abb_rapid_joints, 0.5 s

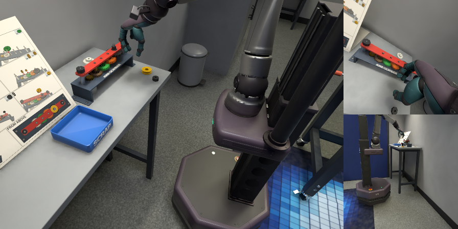R joints 74 20 105 105 -53 62 66, 502 65 971, -1 0 -100, 94 -33 -1, 33, tips 15 23 124, 24 71 125, 6 71 125, -10 40 66, -22 39 60. Torso joints 493. Base. Camera 229 742 1357, 11 -72 -68, -96 -25 10
MoveAbsJ [74.0,19.6,105.4,104.8,-53.1,61.8,65.8], vmax, fine, tool0;
g_MoveTo 33.0;
Set_thumb [15.1,22.7,123.9];
Set_index [24.1,70.7,125.2];
Set_middle [6.3,70.8,124.9];
Set_ring [-9.9,40.2,66.2];
Set_little [-21.6,39.0,59.6];
Set_torso [492.5];
Set_base [0.0,0.0,0.0];

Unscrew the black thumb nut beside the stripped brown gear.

MoveAbsJ [27.1,22.5,67.9,89.3,-58.9,77.3,86.8], vmax, fine, tool0;
Set_thumb [15.2,22.5,124.0];
Set_index [24.1,70.8,125.2];
Set_middle [6.3,71.0,124.9];
Set_ring [-10.0,40.5,66.1];
Set_little [-21.1,39.7,59.5];
Set_base [-0.1,0.1,0.0];
